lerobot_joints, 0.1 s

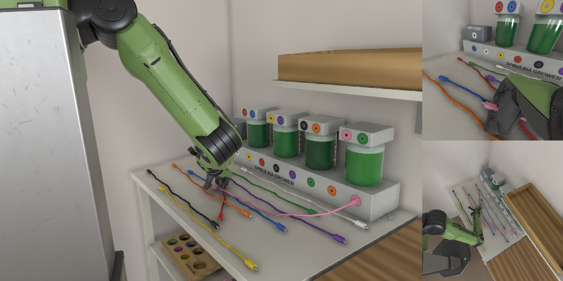R joints -21 35 89 -30 90, 398 -411 12, 39 26 -88, 55 -83 0, 14, tips 17 26 106, 17 68 108, 7 43 75, -10 40 66. Torso joints 893. Base. Camera -677 -236 508, 95 -16 -28, -18 -98 -6
{"j1.pos": -20.9, "j2.pos": 34.5, "j3.pos": 89.0, "j4.pos": -30.4, "j5.pos": 89.8, "grip.pos": 15, "thumb_x.pos": 17.0, "thumb_y.pos": 26.5, "thumb_z.pos": 106.1, "index_x.pos": 17.3, "index_y.pos": 67.7, "index_z.pos": 107.6, "middle_x.pos": 6.5, "middle_y.pos": 43.2, "middle_z.pos": 74.7, "ring_x.pos": -9.8, "ring_y.pos": 40.0, "ring_z.pos": 66.2, "t1.pos": 893.5, "forward.pos": 0.0, "left.pos": 0.0, "turn_left.pos": 0.0}

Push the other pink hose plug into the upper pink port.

{"j1.pos": -20.1, "j2.pos": 33.8, "j3.pos": 87.3, "j4.pos": -29.1, "j5.pos": 88.7, "grip.pos": 9, "thumb_x.pos": 17.0, "thumb_y.pos": 30.5, "thumb_z.pos": 106.1, "index_x.pos": 17.3, "index_y.pos": 63.2, "index_z.pos": 107.6, "middle_x.pos": 6.5, "middle_y.pos": 43.3, "middle_z.pos": 74.8, "ring_x.pos": -9.9, "ring_y.pos": 40.0, "ring_z.pos": 66.3, "t1.pos": 893.5, "forward.pos": 0.0, "left.pos": 0.0, "turn_left.pos": 0.0}
